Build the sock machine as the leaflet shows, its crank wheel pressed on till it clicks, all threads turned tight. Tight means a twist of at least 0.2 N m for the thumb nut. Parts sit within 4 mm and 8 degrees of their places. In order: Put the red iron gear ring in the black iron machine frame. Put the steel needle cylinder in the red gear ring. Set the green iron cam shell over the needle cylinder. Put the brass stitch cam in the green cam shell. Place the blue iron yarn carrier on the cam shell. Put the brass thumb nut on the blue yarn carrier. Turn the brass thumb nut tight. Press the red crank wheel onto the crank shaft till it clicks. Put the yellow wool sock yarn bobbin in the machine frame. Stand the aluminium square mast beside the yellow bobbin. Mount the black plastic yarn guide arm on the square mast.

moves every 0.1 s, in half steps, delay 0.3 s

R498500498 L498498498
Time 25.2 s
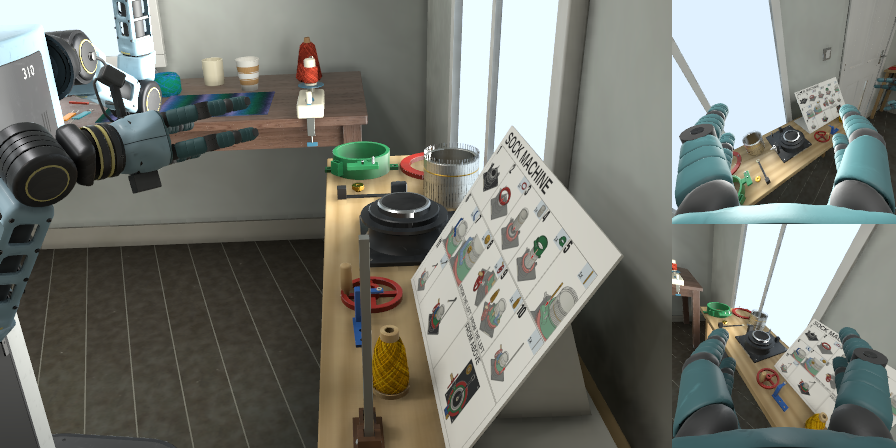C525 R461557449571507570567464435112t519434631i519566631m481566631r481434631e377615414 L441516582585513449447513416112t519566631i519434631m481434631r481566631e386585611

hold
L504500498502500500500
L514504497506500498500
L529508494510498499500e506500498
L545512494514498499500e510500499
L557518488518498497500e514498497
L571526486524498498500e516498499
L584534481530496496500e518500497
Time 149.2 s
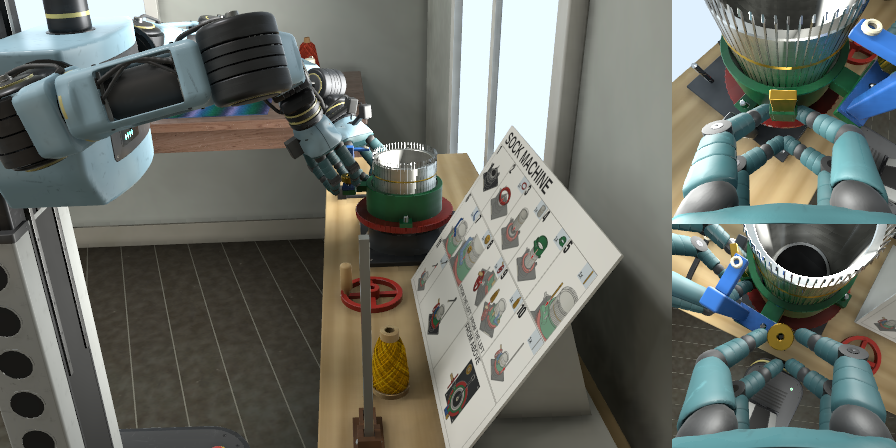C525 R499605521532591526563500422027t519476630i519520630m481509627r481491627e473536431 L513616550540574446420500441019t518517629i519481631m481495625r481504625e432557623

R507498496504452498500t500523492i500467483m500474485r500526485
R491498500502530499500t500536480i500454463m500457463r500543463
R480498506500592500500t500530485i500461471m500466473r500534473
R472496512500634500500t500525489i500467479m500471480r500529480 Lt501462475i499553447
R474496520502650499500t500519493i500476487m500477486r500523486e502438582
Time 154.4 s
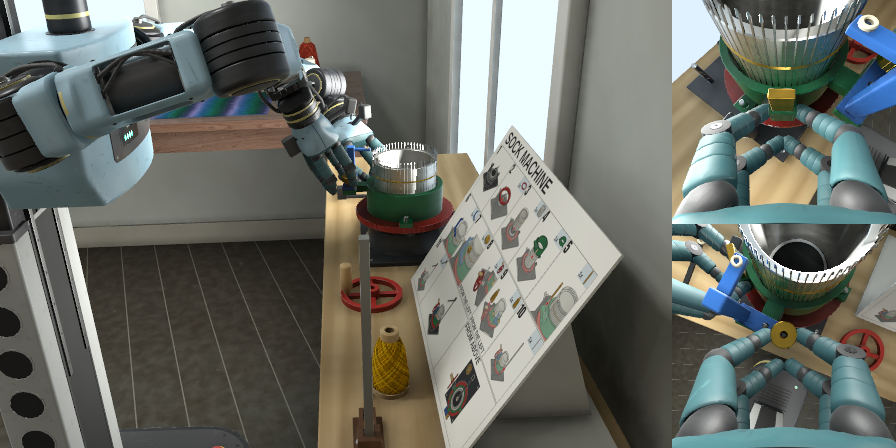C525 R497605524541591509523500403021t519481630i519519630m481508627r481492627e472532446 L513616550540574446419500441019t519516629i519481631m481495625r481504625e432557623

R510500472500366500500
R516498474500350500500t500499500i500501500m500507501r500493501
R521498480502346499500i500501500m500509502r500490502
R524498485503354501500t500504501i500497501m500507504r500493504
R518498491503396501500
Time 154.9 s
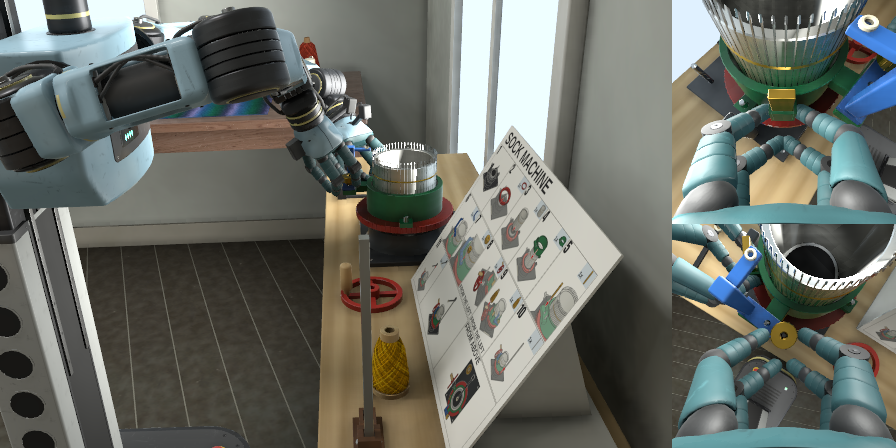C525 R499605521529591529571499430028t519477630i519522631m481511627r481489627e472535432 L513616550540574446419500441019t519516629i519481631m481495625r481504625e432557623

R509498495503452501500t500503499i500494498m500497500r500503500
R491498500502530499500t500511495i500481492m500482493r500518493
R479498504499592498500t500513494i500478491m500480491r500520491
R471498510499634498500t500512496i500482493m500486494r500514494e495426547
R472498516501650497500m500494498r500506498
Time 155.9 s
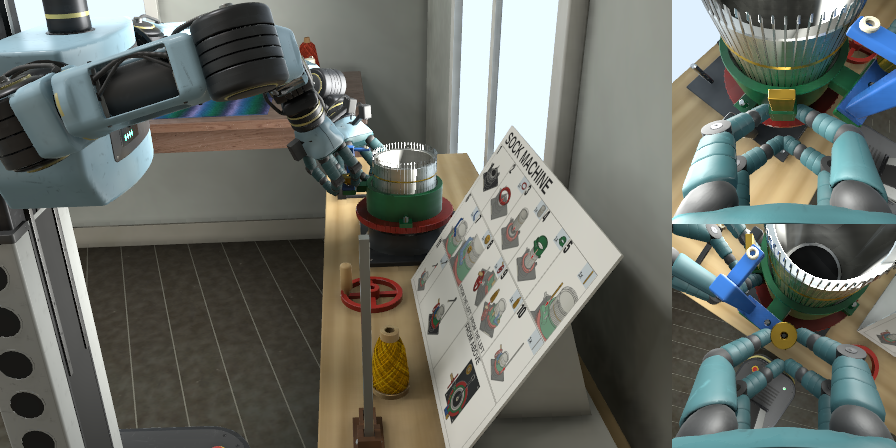C525 R498605523538591515538499408021t518482630i519518631m481506627r481494627e472531442 L513616550540574446419500441019t519516629i519481631m481495625r481504625e432557623

R504498478500406500500t500497500m500503500r500497500
R510498472501366502500i500502500
R516498474501350502500i500501500 L498496496
R523498479503346501500m500505501r500495501
R524498485504354498500t500502501i500497500m500509504r500491504
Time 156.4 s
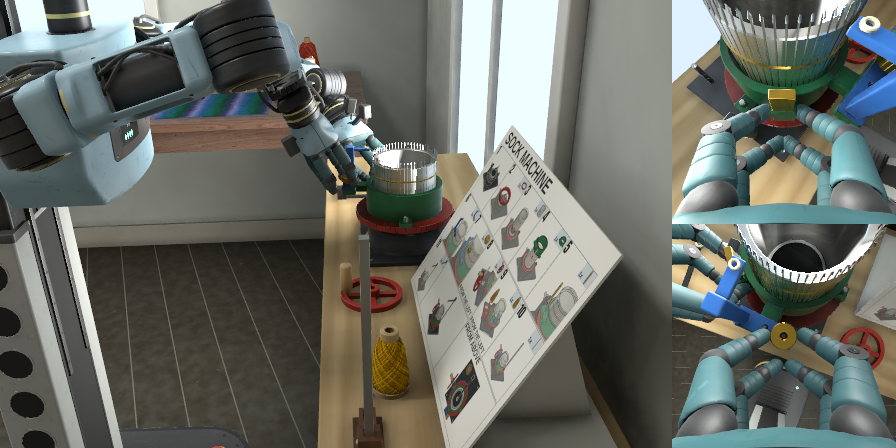C525 R498605522535591522554499416027t518478630i519521631m481509627r481490627e472532437 L513616550539574446419500441019t519516629i519481631m481495625r481504625e432557623

R518498491504396498500
R506498495504452498500t500503501
R491498500502530499500t500505499i500491498m500493499r500507499e496476502
R480498506500594500500t500516493i500474488m500475488r500525488
R472498512500634500500t500524488i500464480m500465479r500535479
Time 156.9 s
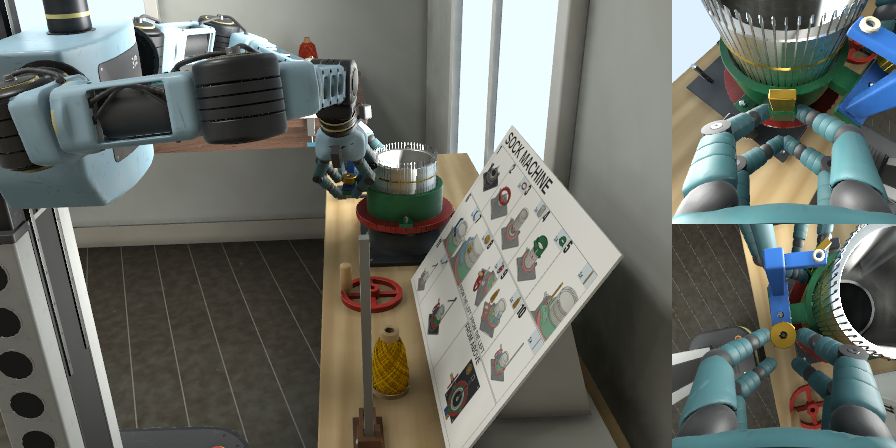C525 R502605520505591542599500487024t518479631i519520631m481518630r481482630e473543426 L513616550539574446419500441019t519516629i519481631m481495625r481504625e432557623

R472498516500650500500t500518492i500473486m500479488r500521488
R477498521502654499500t500511496i500481492m500492496r500508496
R482498523501646497500t500507498i500487495m500496498r500504498
R489496517501604497500t500503499i500495498m500498499r500502499
R495496507501548497500t500499500i500501500m500501500r500499500
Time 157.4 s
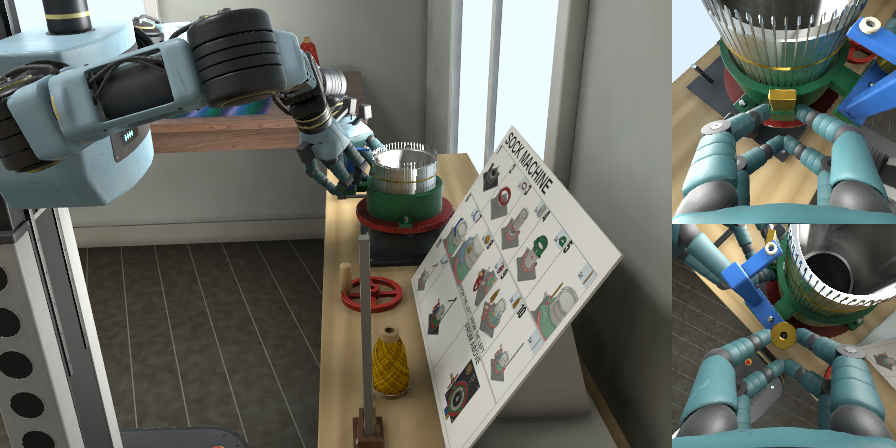C525 R498605522534591523557500418019t518482630i519517630m481505626r481495626e472531437 L513616550539574446419500441019t519516629i519481631m481495625r481504625e432557623

R500498491502470499500t500498500i500503500m500502500r500498500
R505498479500406500500t500497500i500503500m500503500r500497500
R510498472500366500500
R518498473500350500500t500499500i500501500m500505501r500495501
R523498479502346499500i500501501m500510503r500491503
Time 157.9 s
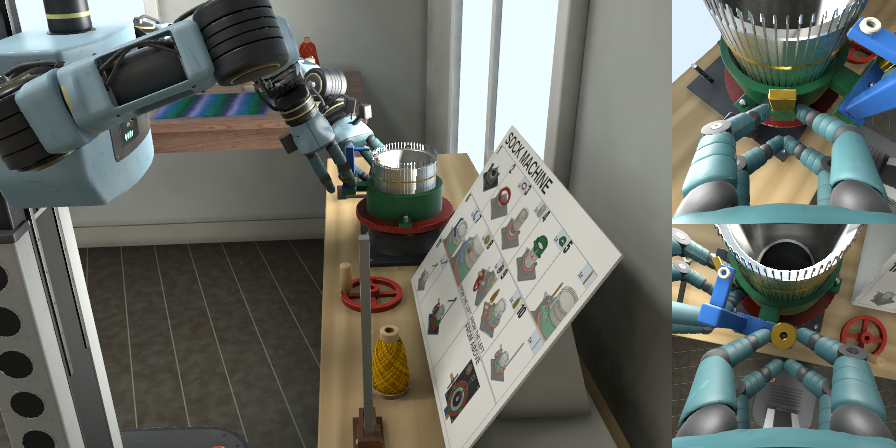C525 R498605523539591515536500407025t518479630i519521630m481508627r481492627e472530442 L513616550539574446419500441019t519516629i519481631m481495625r481504625e432557623

R524498485502354499500t501503501i500497501m500509504r500491504
R518498491504396498500
R507498496504452500500m500503502
R491500500502530499500t500505498i500490497m500492498r500508498e496478502
R478500505500594500500t500511496i500482493m500482494r500518494
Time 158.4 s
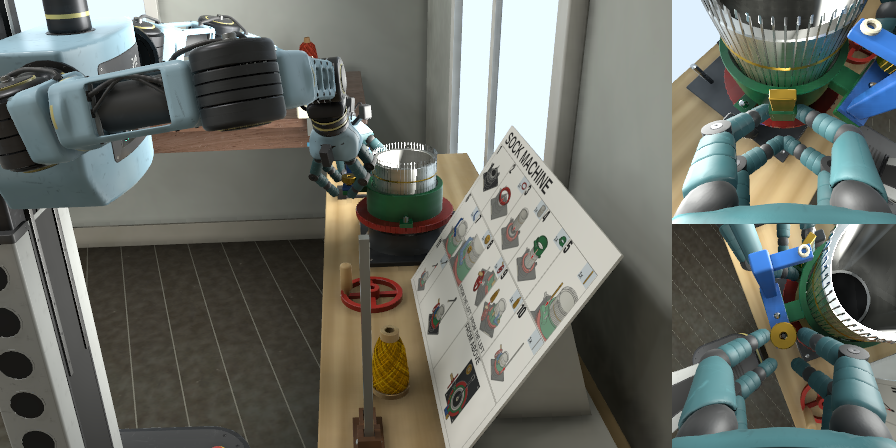C525 R501605520508591541598500481024t519480631i519520631m481517630r481483630e473541426 L513616550539574446419500441019t519516629i519481631m481495625r481504625e432557623

R471498510499634498500t500512495i500480491m500481492r500520492
R472498516500650500500t500509497i500484494m500490496r500511496 Lt500464478r500463464
R477498521502652499500t500507498i500487495m500498499r500503499
R483496524501646497500t500505499i500490497m500501501r500499501
R489496517501606497500t500503500i500493498m500503502r500497502
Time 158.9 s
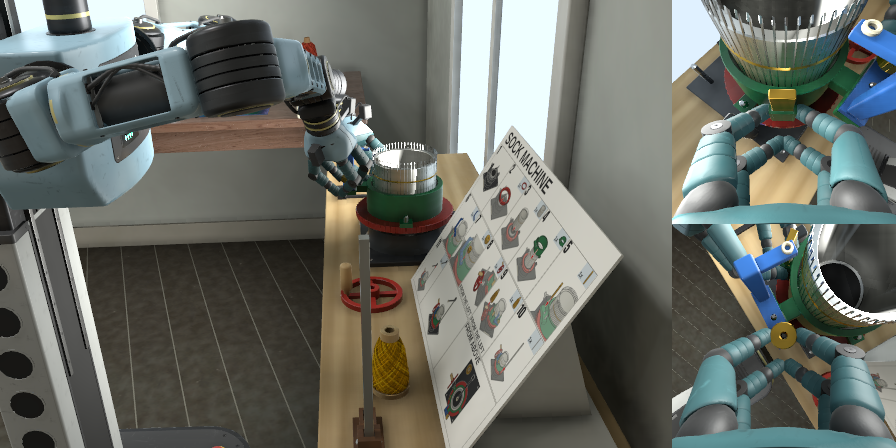C525 R499605521528591530573500432020t519482630i519518631m481506627r481494627e472532433 L513616550539574446419500441019t519516629i519481631m481495625r481504625e432557623

Rt500502500i500495499m500504502r500496502
Ri500495499m500505502r500495502
Rt500501500i500496499
Ri500497499m500504501r500496501
hold
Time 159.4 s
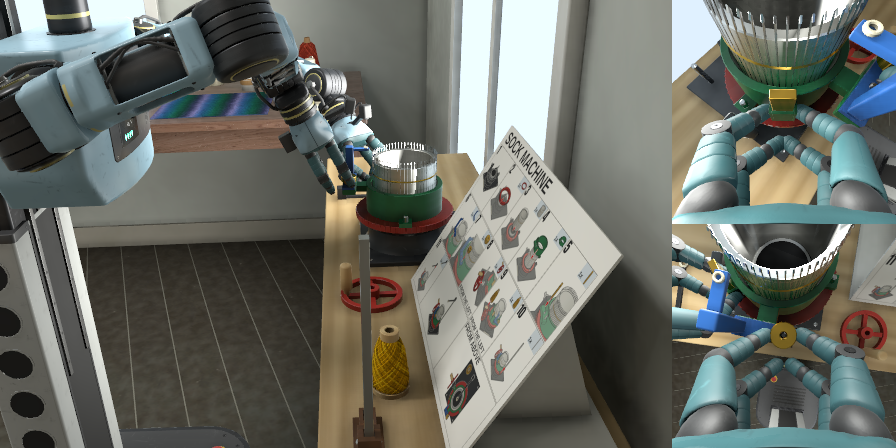C525 R497605524542591506514500401021t519481631i519518631m481510629r481490629e471529449 L513616550539574446419500441019t519517630i519481631m481496625r481504625e432557623

Rt500501499i500499499m500501500r500499500
R499500498t500501500i500499500m500498500r500502500
R501500493500472500500t500498500i500502500m500501500r500499500e501496479
R503500485500424500500t500495500i500504500m500503500r500497500
R508498476500380500500t500495500i500504500m500504500r500496500
R513498473500356500500t500499500
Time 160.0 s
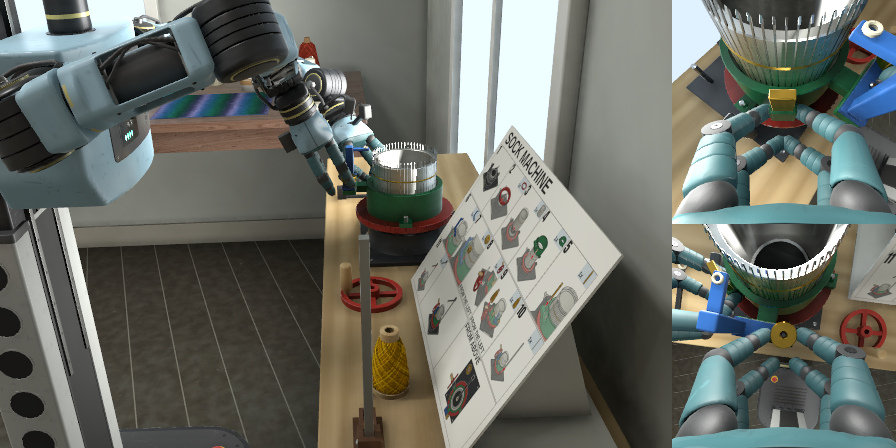C525 R497605524541591507517500401023t519480631i519520631m481513630r481488630e471529448 L513616550539574446419500441019t519517630i519481631m481496625r481504625e432557623

R518498475502348499500m500506500r500494500
R526498480502346499500t500501500m500506501r500493501
R523498488503374501500i500498499m500502501r500499501
R514500493503422501500t500508497i500485495m500487496r500514496
R497500499502492499500t500504501i500495500m500498501r500501501
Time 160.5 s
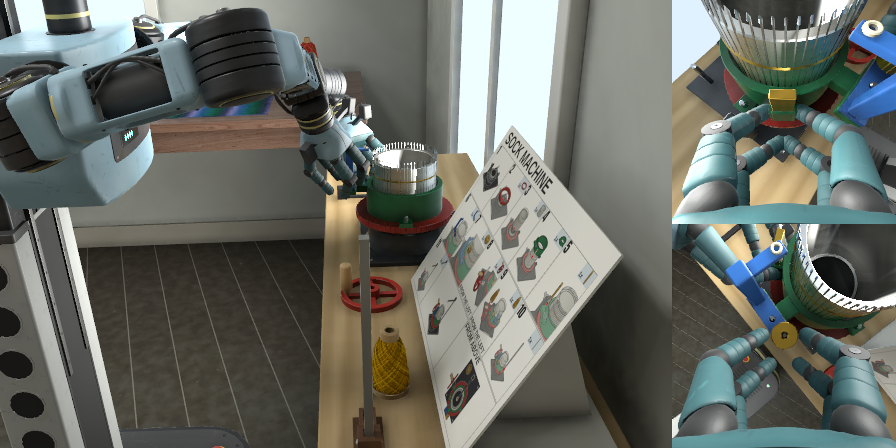C525 R500605521518591537590500457030t519477631i519524631m481519630r481481630e472535428 L513616550539574446419500441019t519517630i519481631m481496625r481504625e432557623

R483498502501564497500t500512496i500482493m500483493r500516493
R474498507499616498500t500520491i500470485m500475486r500525486
R472498515500644500500t500519491i500471485m500476487r500524486e492424572
R474498520502652499500t500512495i500478490m500491495r500509495e493436605
R481498523501654497500t500509497i500483493m500496498r500504498e493456625
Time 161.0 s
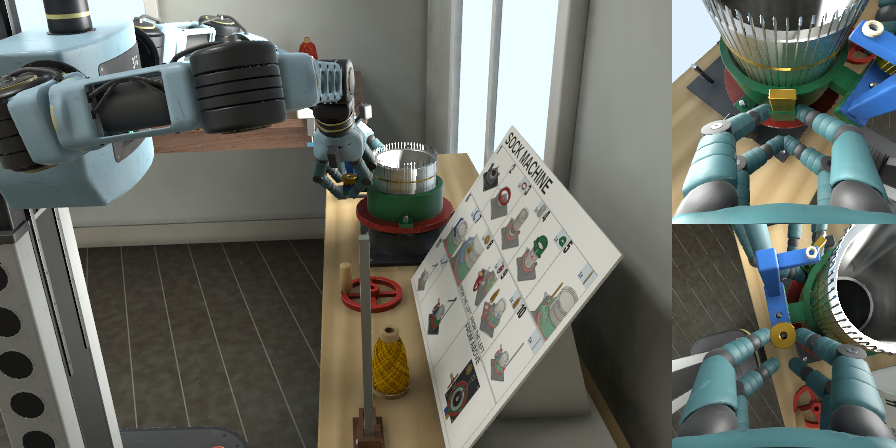C525 R500605520517591538591500459020t519482630i519518630m481506626r481494626e472536428 L513616550539574446419500441019t519517630i519481631m481496625r481504625e432557623

R486498521501628497500t500505499i500491497m500498499r500502499e492478612
R493496513501580497500t500501500i500500501m500499500r500501500
R497496499502508499500t500499500i500502500m500501500r500499500
R503498485500436500500t500497500i500503500m500503500r500497500
R507498474500382500500
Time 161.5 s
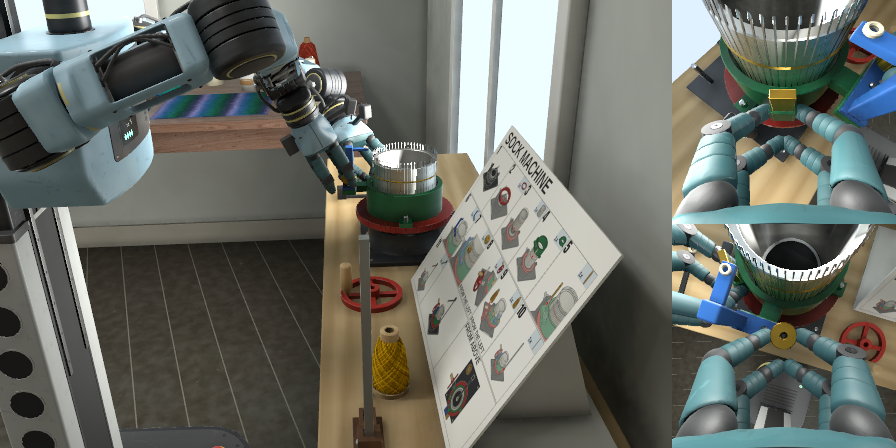C525 R497605524541591507519500402022t518481630i519519630m481507626r481494626e470527449 L513616550539574446419500441019t519517630i519481631m481496625r481504625e432557623

R513500473500356500500
R518498475502348499500t500501500i500501500m500508502r500492502
R525498483502346499500t500500501i500501500m500511503r500489503
R523498488504372500500t500503501i500497500m500508504r500491504
R512500494504420500500t500501500i500496499m500501502r500499502
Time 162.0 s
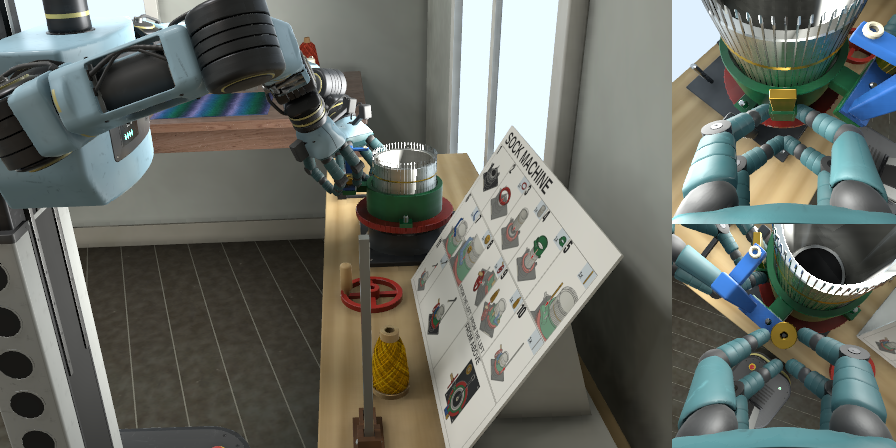C525 R499605521526591532578500438027t518478630i519522631m481510627r481490627e472532432 L513616550539574446419500441019t519517630i519481631m481496625r481504625e432557623

R499500498502492499500t500512495i500479492m500481493r500519493
R485498501499564498500t500523489i500465481m500466481r500535481
R475498508499616498500t500518493i500472487m500475487r500525487e490422541
R471496513500644500500t500516494i500475489m500485493r500515493
R473496518502652499500t500513496i500478491m500489495r500511495
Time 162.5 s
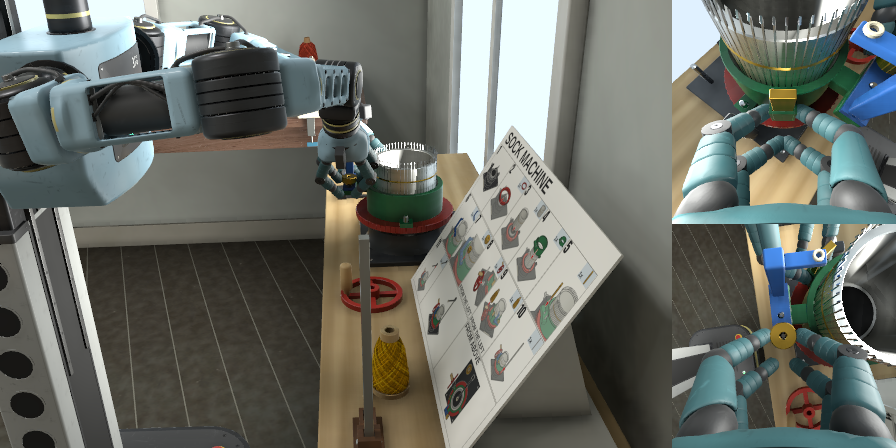C525 R501605520510591540597500476019t518482629i519517630m481506626r481495626e472539427 L513616550539574446419500441019t519517630i519481631m481496625r481504625e432557623

R480496522502654499500t500511496i500480492m500491496r500509496
R486496521501628497500t500506499i500490497m500495498r500505498
R491498514501580497500t500501500i500500499m500500499r500500499
R497498499501508497500t500498500i500502500m500502500r500498500
R502498483500434500500t500497499i500503499m500503499r500497499
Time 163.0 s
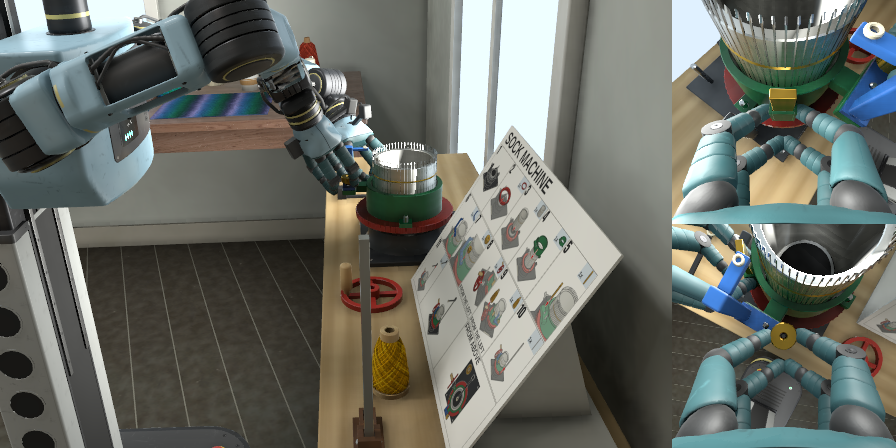C525 R498605524540591512529500404020t518482630i519518630m481506627r481494627e470526446 L513616550539574446419500441019t519517630i519481631m481496625r481504625e432557623

R507498474500382500500i500502500
R513498473500356500500
R519498477502348499500i500499500m500501500
R525498483502346499500t500500501i500501500m500508503r500491503
R523498488503372501500t501501502i500497501m500510505r500490505
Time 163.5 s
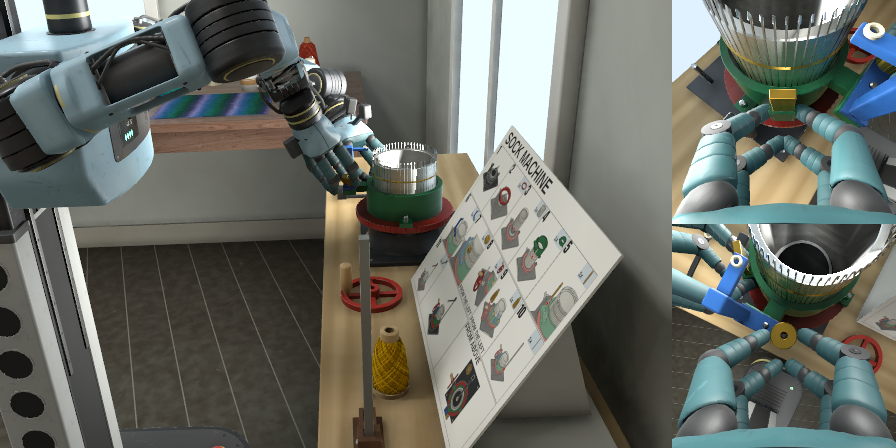C525 R498605522532591526563499422027t518478629i519522630m481509626r481491626e471529436 L513616550539574446419500441019t519517630i519481631m481496625r481504625e432557623

R512498494504420500500
R499500498502492499500t500503501
R483500502499564498500t500507498i500490497m500490497r500510497e493450517
R474498507499618498500t500515494i500477490m500476490r500524490
R471498513500644500500t500518492i500473486m500473486r500527486
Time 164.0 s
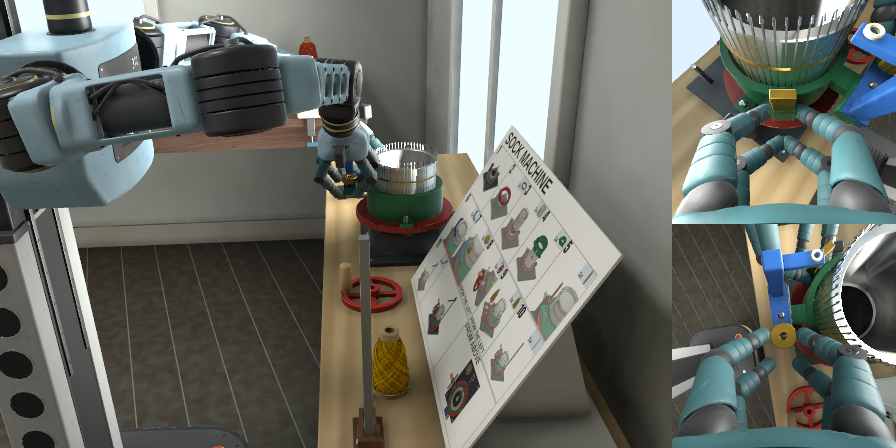C525 R502605520505591542599501487024t519479631i519520631m481518631r481482631e472540426 L513616550539574446419500441019t519517630i519481631m481496625r481504625e432557623

R473498518502652499500t500512495i500480491m500487494r500513494
R481498523501654497500t500507498i500486495m500497499r500503499
R486496521501628497500t500504499i500493498m500498500r500502500
R491496514501580497500t500501500i500501500m500499500r500501500
R497496499501508497500t500499500i500502500m500501500r500499500
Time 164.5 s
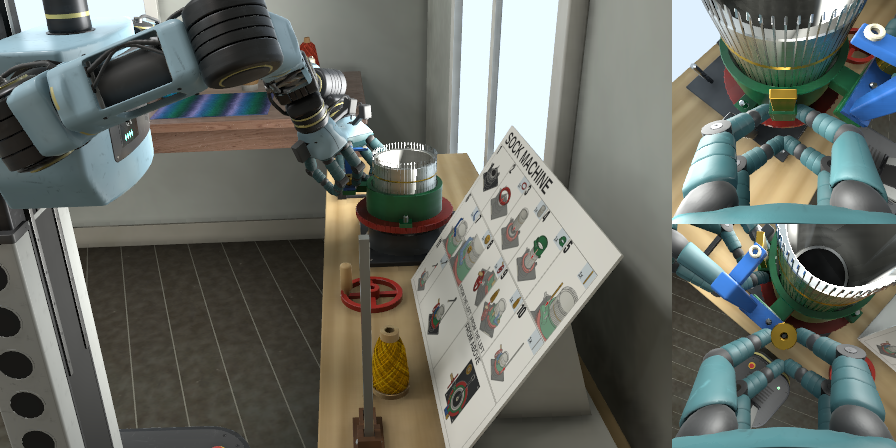C525 R498605523536591519548500412020t518481630i519518630m481506627r481494627e470526441 L513616550539574446419500441019t519517630i519481631m481496625r481504625e432557623

R502498483500434500500t500496500i500504500m500503500r500497500
R509498473500382500500e508516397
R513498473500356500500t500498500i500502500m500504500r500496500
R519498477502348499500m500510502r500490502
R525498483502346499500m500511503r500489503
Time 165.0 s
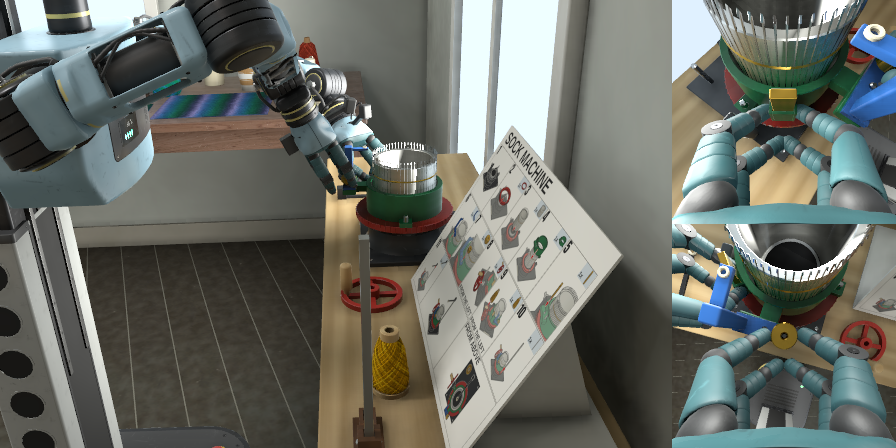C525 R498605523537591518545500411028t518478630i519522631m481509627r481491628e470526442 L513616550539574446419500441019t519517630i519481631m481496625r481504625e432557623

R523498488504372500500t500503501i500496500m500507503r500493503
R512500494504420500500
R497498499502492499500t500501500i500499500m500502501r500498501
R483498502499564498500t500507498i500489497m500489497r500511497
R475498508499616498500t500513495i500480492m500480492r500521492
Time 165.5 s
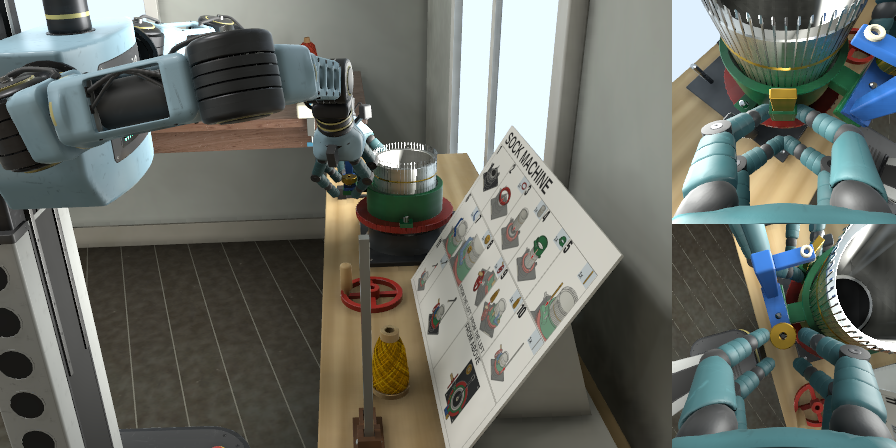C525 R502605520506591542599500486025t518479631i519521631m481519630r481481631e472539427 L513616550539574446419500441019t519517630i519481631m481496625r481504625e432557623

R471498513500644500500t500516494i500474489m500475489r500526489
R473498518502652499500t500512495i500479491m500486493r500515493e487430606
R481498523502656499500t500507498i500485495m500496499r500503499e485452629
R486498521501628497500t500504499i500490497m500501501r500499501
R491498514501582497500t500502500i500493498m500503502r500497502
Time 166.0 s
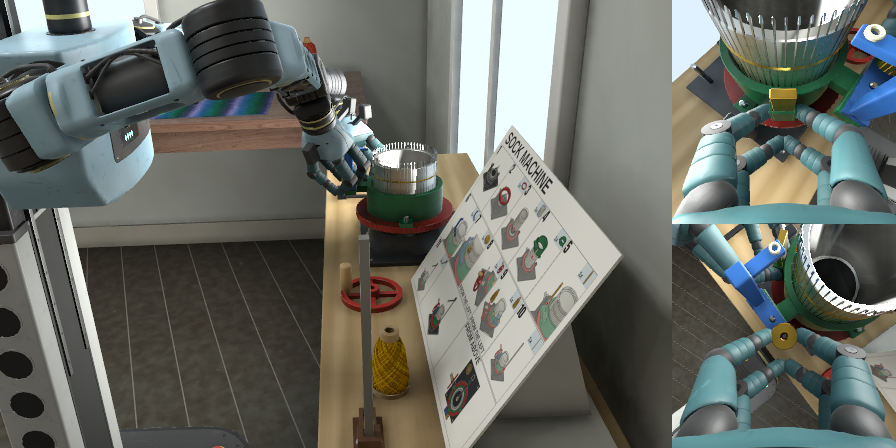C525 R498605522531591527566500425019t518483630i519518630m481506626r481495627e471527436 L513616550539574446419500441019t519517630i519481631m481496625r481504625e432557623

Rt500501500i500495499m500505502r500495502
Rt500501500i500496499m500505502r500494502
Rt500501500i500498499m500506502r500494501
Rt501500500r500495501
Ri500499500r500498501
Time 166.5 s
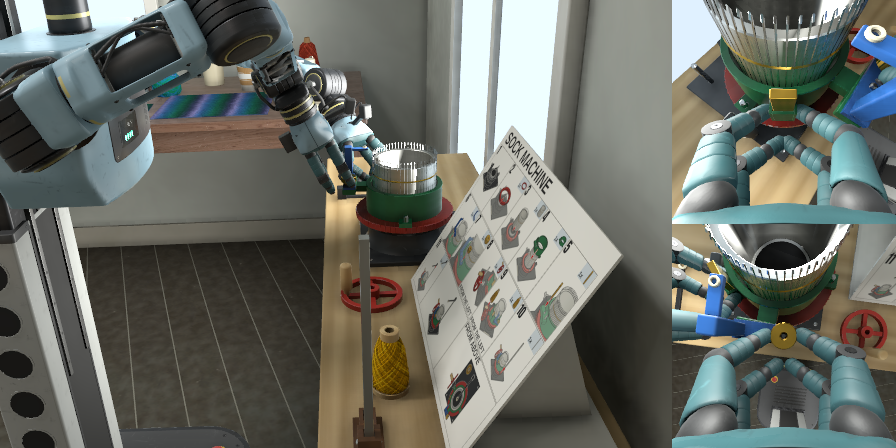C525 R497605524542591506514500401021t518481631i519519631m481510629r481490629e469524451 L513616550539574446419500441019t519517630i519481631m481496625r481504625e432557623

Rt500501500i500499500m500499500r500501500
R498498496500490500500t499499500i500501500m500498499
R503498487500448500500t499497500i500503500m500501499r500499499
R507500478500400500500t500495500i500504500m500503500r500497500
R510500472500366500500t500498500r500497500
R515500472500352500500i500501500m500506501r500494501
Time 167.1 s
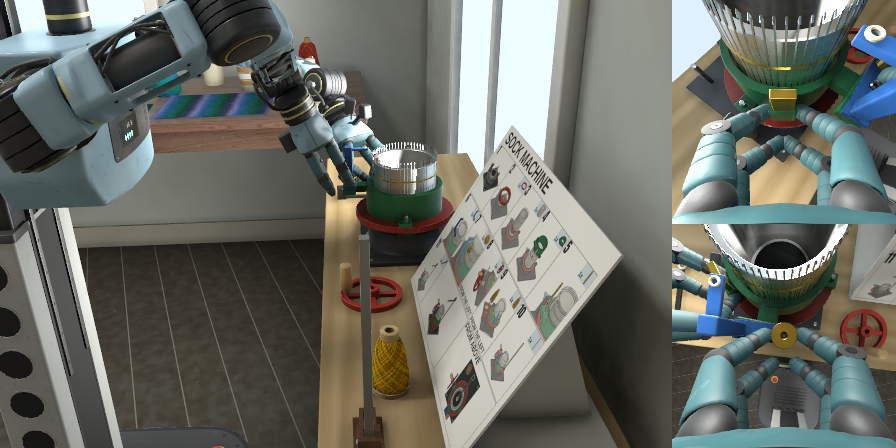C525 R497605524541591507517500401024t518480631i519520631m481513630r481487630e469524449 L513616550539574446419500441019t519517630i519481631m481496625r481504625e432557623

R522498477502348499500m500507501r500493501
R526496484502354499500t500504500i500495500m500503501r500497501
R518498491504394500500t500508498i500487496m500489497r500512497
R506498495502452499500t500503500i500496500m500499501r500501501
R491500500502530499500t500509497i500486495m500488496r500512496
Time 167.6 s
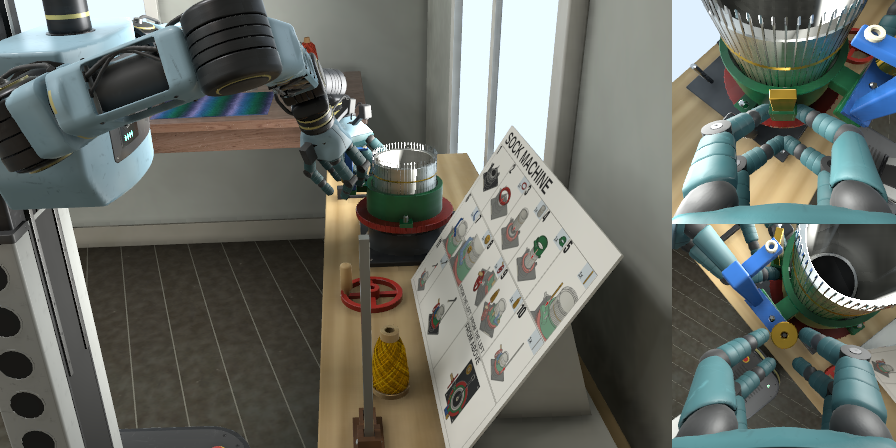C525 R500605521518591537590500456030t518477631i519523631m481519630r481481630e472534428 L513616550539574446419500441019t519517630i519481631m481496625r481504625e432557623

R479498504499592498500t500516493i500475489m500480490r500520490e489430531
R471498510500632500500t500517493i500475488
R472498516500648500500t500515495i500478491m500489495r500511495
R477498521502654499500t501511497i500482493m500495498r500505498
R483498524501648497500t500508498i500488496m500497499r500503499
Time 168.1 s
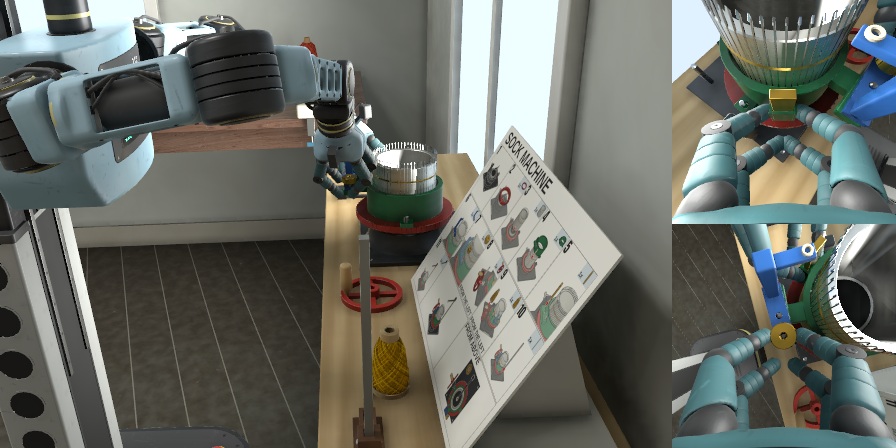C525 R500605521517591538591500459020t518482630i519518630m481506626r481494626e471530431 L513616550539574446419500441019t519517630i519481631m481496625r481504625e432557623

R489498517501606497500t500503499i500496499m500499499r500501499
R495498507501548497500t500499500i500501500m500501500r500499500
R500498491500468500500t500497500i500503500m500503500r500497500
R505498479500406500500t500497500e509510417
R510498472500366500500e511526386
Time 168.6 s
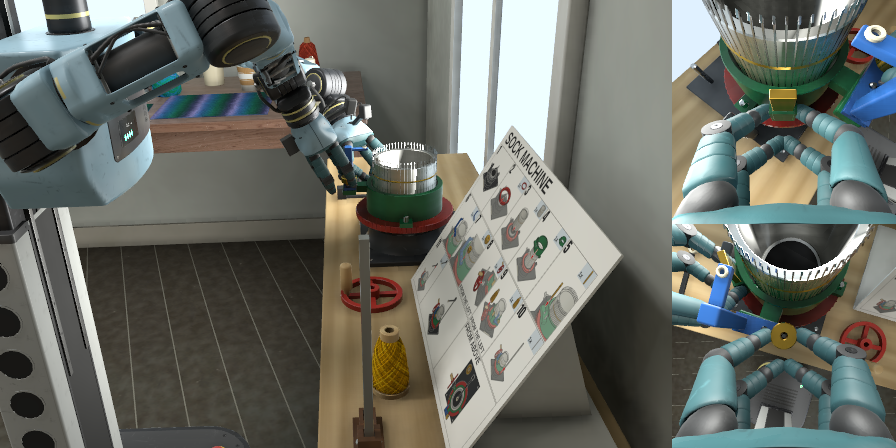C525 R497605524541591508519500402022t518481630i519520631m481507627r481493627e469523451 L513616550539574446419500441019t519517630i519481631m481496625r481504625e432557623

R516498474502350499500t500499500m500508502r500492502e511548386
R520498478502346499500i500501500m500511503r500489503
R526498484502354499500t500503501i500497500m500508504r500491504
R518498491504396498500t500506498i500489497m500494499r500506499
R507498496502452499500t500503501i500497501m500502502r500498502
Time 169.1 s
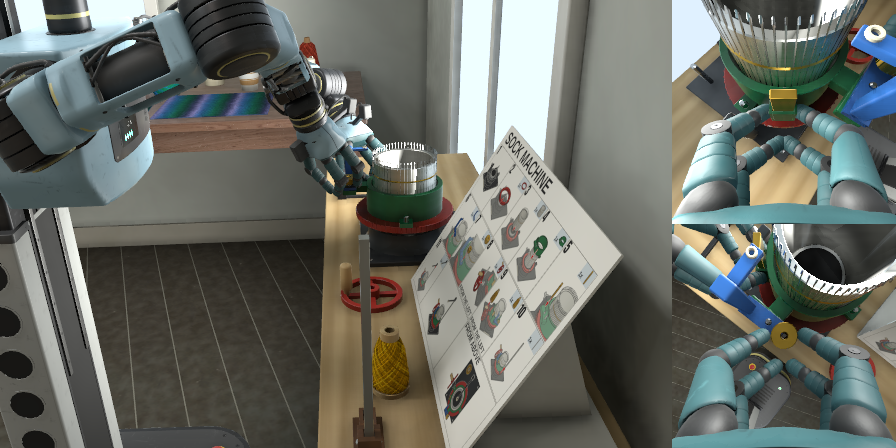C525 R499605521526591532579500438028t518478630i519522631m481512627r481488628e471529431 L513616550539574446419500441019t519517630i519481631m481496625r481504625e432557623

R491498500502530499500t500510497i500484495m500486495r500515495
R479498507500594500500t500515494i500476490m500481491r500520491 Lt500464478i500552445
R471498510500634500500t500512495i500481492m500485493r500516493
R472498516502648499500t500510497i500484494m500495499r500505498
R477498521501652497500t501507499i500488496m500500501r500500501e482438622
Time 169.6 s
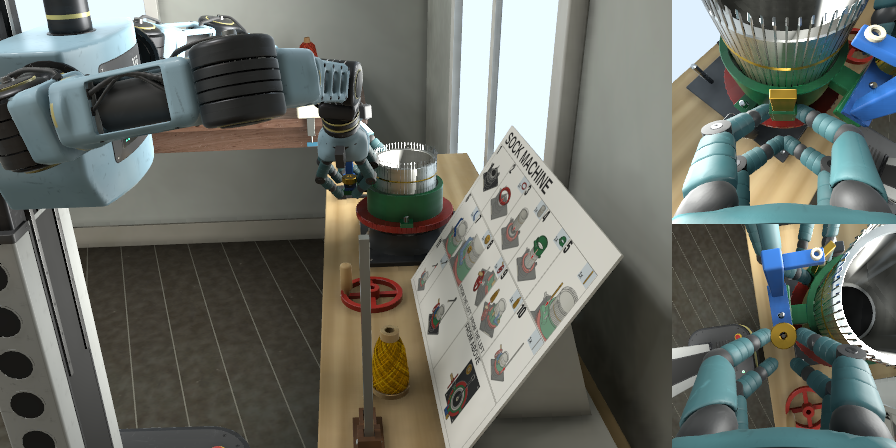C525 R501605520510591540597500476020t518481631i519518631m481511628r481490628e471534428 L513616550539574446419500441019t519517630i519481631m481496625r481504625e432557623

R482498523501646497500t500504499i500492498m500501501r500499501e482462631
R489498517501606497500t500502499i500497499m500500499r500500499
R495498507501548497500t500499499i500501500m500500499r500500499
R500498491500470500500t500497499i500503499m500502499r500498499
R505498479500406500500t500496500i500504500m500503500r500497500
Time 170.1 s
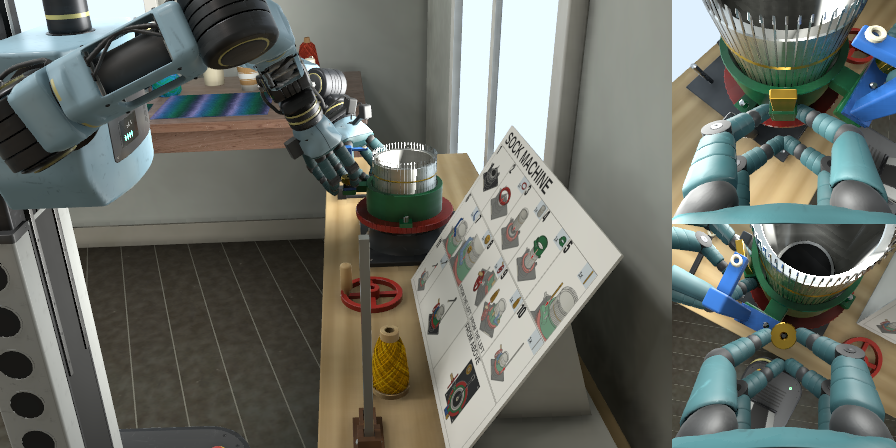C525 R498605524540591512529500404020t518482631i519518631m481508628r481493628e468521450 L513616550539574446419500441019t519517630i519481630m481496625r481504625e432557623

R510500472500366500500m500503500r500497500
R516500474502350499500t500500501m500507502r500492502
R522498477502346499500t500500501m500509503r500490503
R524498485502354499500t500503501i500496500m500508504r500492504
R518498491502396499500t500502499i500494498m500500501r500500501
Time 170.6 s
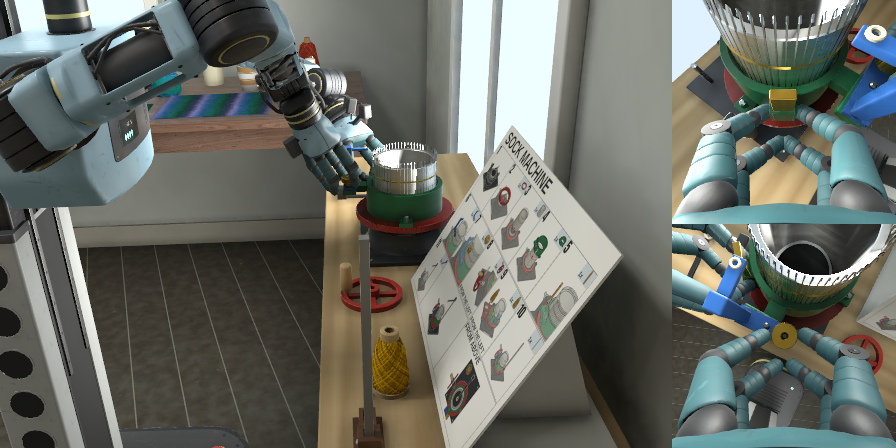C525 R498605522532591526563500422029t518478630i519523631m481510627r481490627e470526436 L513616550539574446419500441019t519517630i519481630m481496625r481504625e432557623

R507500496502452499500t500512496i500480493m500483494r500517494
R491498500502530499500t500504499i500495499m500496499r500504499
R479498507499592498500t500509497i500486495m500491496r500510496e487430531
R471496510500632500500t501515495i500478491m500488494r500512494e480404566
R472498516500648500500t501513495i500480492m500490495r500510495
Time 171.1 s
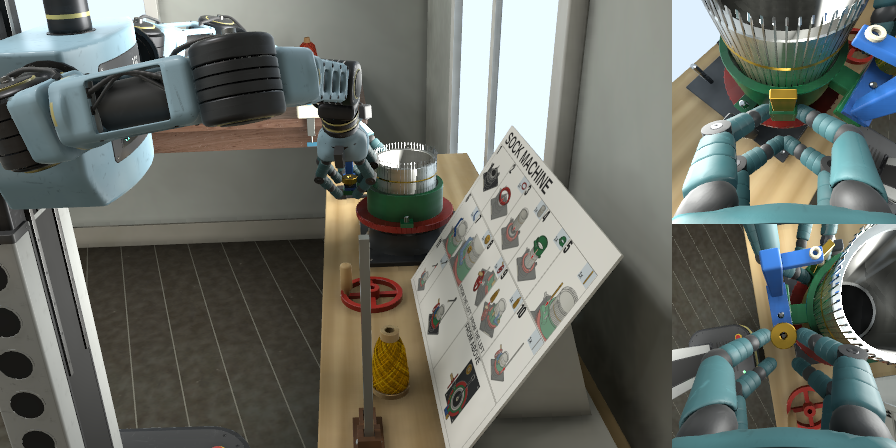C525 R502605520505591541599500486022t518481630i519519630m481510628r481490628e472537427 L513616550539574446419500441019t519517630i519481630m481496625r481504625e432557623

R477498521502654499500t500511497i500482494m500495498r500505498
R484498522501648497500t500507498i500488496m500498499r500502499
R490498516500606496500t500502500i500496499m500499500r500501500
R495498507501548497500t500499500i500501500m500501500r500499500
R500498491501468497500t500497500i500503500m500503500r500497500
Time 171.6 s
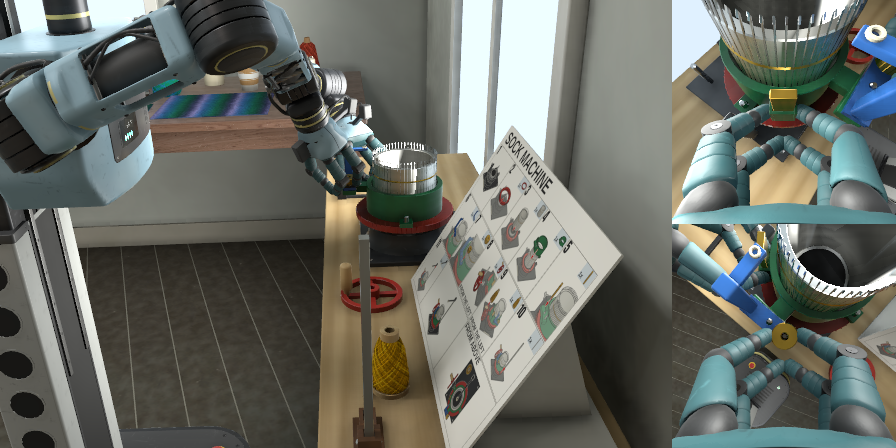C525 R498605523536591520548500412021t519482630i519519630m481506626r481494627e468521446 L513616550539574446419500441019t519517630i519481630m481496625r481504625e432557623

R504498478500406500500t500497500i500503500m500503500r500497500
R510498472500366500500
R516498474500350500500i500501500m500508502r500491502
R521498480502346499500t500499500m500510503r500489503
R524498485502354499500t500503501i500496500m500508504r500492504
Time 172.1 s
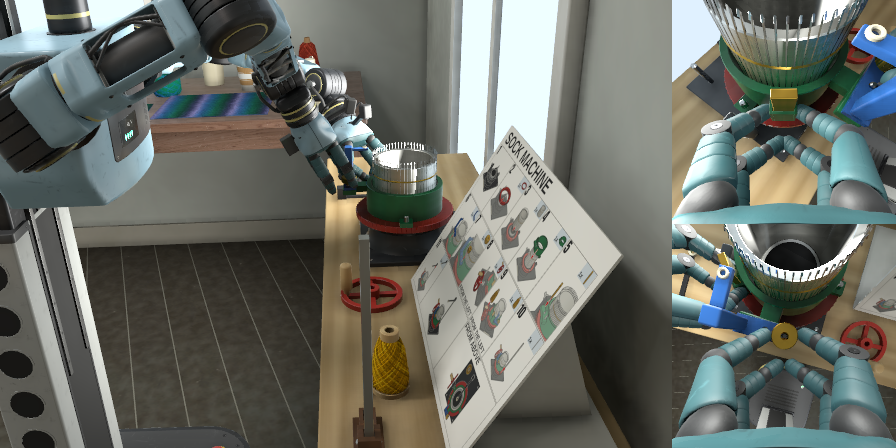C525 R498605523537591518545500411028t518479630i519522631m481509627r481491627e469522441 L513616550539574446419500441019t519517630i519481630m481496625r481504625e432557623

R518500491504396498500t500507498i500488497m500493499r500507499
R506500495502452499500t500503500i500496500m500502501r500499501
R491498500502530499500t500508497i500487496m500489496r500512496e495472507
R479498504500592500500t500514495i500479491m500483492r500517492
R471498510500634500500t500513495i500480492m500483493r500516493
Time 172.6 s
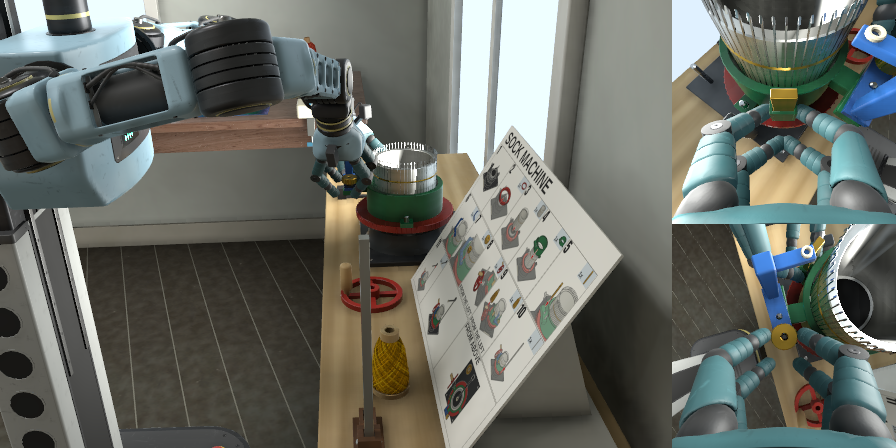C525 R502605520506591541599500485022t519481630i519519630m481514629r481486630e472537427 L513616550539574446419500441019t519517630i519482630m481496625r481504625e432557623

R472498516500648500500t500511496i500483493m500492497r500507497
R477498521501654497500t500507498i500488496m500499500r500501500
R482498523501646497500t500505499i500491497m500502501r500498501
R489498517501606497500t500503500i500493498m500504502r500496502e482482601
R493498508501558497500t500502500i500495499m500505502r500495502e488494560
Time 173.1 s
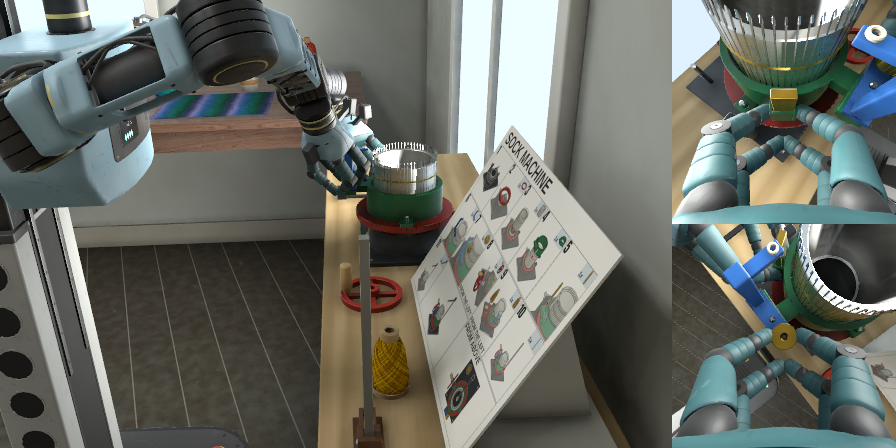C525 R498605522531591527566500425019t518483630i519518630m481506627r481494627e469522441 L513616550539574446419500441019t519517630i519481630m481496625r481504625e432557623

Rt500502500i500496499m500505502r500495502
R496498497t500501500i500497499m500505502r500495502
hold
Ri500498499m500503501r500497501
Rt500501500i500499500m500501500r500499500
